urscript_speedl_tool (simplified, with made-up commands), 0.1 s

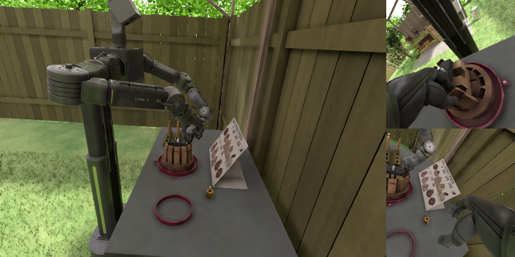R 10 346 713, 0 100 1, 79 -1 62, 50, tips 13 8 105, 20 70 105, 5 71 105, -8 33 55, -17 32 50. L 8 558 1115, 0 100 1, 89 -1 46, 4, tips 12 -30 105, 20 -47 105, 5 -46 105, -9 -35 50, -18 -35 45. Base. Camera 715, 2 39 92, 100 -5 0

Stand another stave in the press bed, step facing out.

right: speedl(in_tool([0.000, 0.000, 0.000, 0.00, 0.00, 0.00]), a=5)
right: rq_move(98)
right: set_thumb([0.000, 0.000, 0.000])
right: set_index([0.000, 0.000, 0.000])
right: set_middle([0.000, 0.000, 0.000])
right: set_ring([0.000, 0.000, 0.000])
right: set_little([0.000, 0.000, 0.000])
left: speedl(in_tool([-0.001, 0.008, 0.005, 0.00, 0.00, 0.00]), a=5)
left: rq_move(255)
left: set_thumb([-0.005, 0.035, 0.011])
left: set_index([0.005, -0.017, 0.009])
left: set_middle([-0.005, -0.004, 0.010])
left: set_ring([0.000, 0.000, 0.000])
left: set_little([0.000, 0.000, 0.000])
set_base([0.000, 0.000, 0.00])
